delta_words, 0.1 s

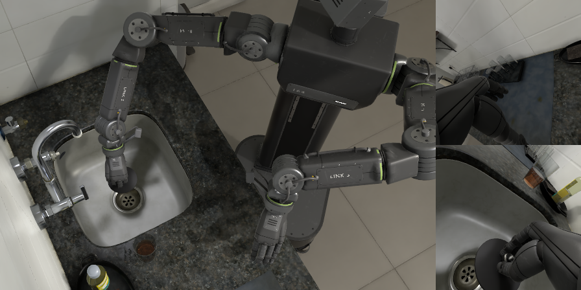R -193 1562 668, 0 100 7, 16 7 -98, 7, tips 12 26 104, 17 47 106, 3 46 105, -10 40 103, -23 41 92. L 179 1234 381, 0 100 0, 28 0 96, 81, tips 13 10 103, 18 -89 104, 3 -90 105, -11 -90 102, -24 -88 86. Camera 2400, 6 89 45, 100 -6 0

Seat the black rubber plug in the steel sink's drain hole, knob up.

R right 2 down 66 away 1 cw 6 close 7t502514496i500489496m500496498r500500500l500500500 L right 0 tipaway 0
